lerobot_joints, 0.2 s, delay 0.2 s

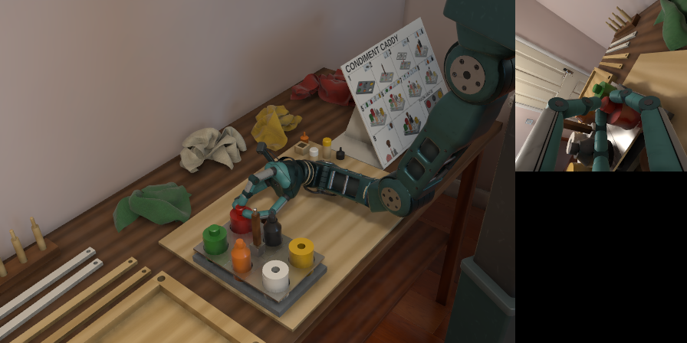R joints -15 15 61 120 -97 75, 374 326 110, -23 96 -17, 7 -15 -99, 18, tips 0 -9 146, 21 12 152, -16 9 151. Torso joints 665. Base. Camera -532 614 887, 76 -28 -59, -37 -93 -5
{"j1.pos": -14.9, "j2.pos": 14.8, "j3.pos": 60.7, "j4.pos": 119.6, "j5.pos": -97.3, "j6.pos": 75.4, "grip.pos": 12, "thumb_x.pos": 0.0, "thumb_y.pos": -8.5, "thumb_z.pos": 146.1, "index_x.pos": 20.9, "index_y.pos": 12.1, "index_z.pos": 151.9, "middle_x.pos": -16.4, "middle_y.pos": 9.5, "middle_z.pos": 151.2, "t1.pos": 664.6, "forward.pos": 0.0, "left.pos": 0.0, "turn_left.pos": 0.0}

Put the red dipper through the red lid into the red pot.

{"j1.pos": -14.9, "j2.pos": 14.3, "j3.pos": 62.7, "j4.pos": 119.6, "j5.pos": -96.5, "j6.pos": 76.7, "grip.pos": 32, "thumb_x.pos": 0.0, "thumb_y.pos": -27.7, "thumb_z.pos": 152.0, "index_x.pos": 28.7, "index_y.pos": 16.7, "index_z.pos": 152.0, "middle_x.pos": -29.5, "middle_y.pos": 17.1, "middle_z.pos": 152.1, "t1.pos": 664.5, "forward.pos": -0.2, "left.pos": 0.0, "turn_left.pos": 0.0}
